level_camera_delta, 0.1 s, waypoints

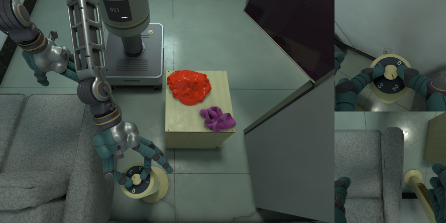R -445 708 450, 0 100 0, 100 0 0, 202, tips 0 -119 232, 37 116 235, 0 116 235, -37 116 235. L -114 715 39, 30 68 -67, -91 -2 -42, 28, tips 0 31 232, 37 -124 232, 0 -26 233, -37 -125 232. Camera 1550, 1 92 39, 100 -1 0

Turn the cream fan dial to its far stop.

R501500500500500500500 L498501500497490497498t500500499i500500500m500499500
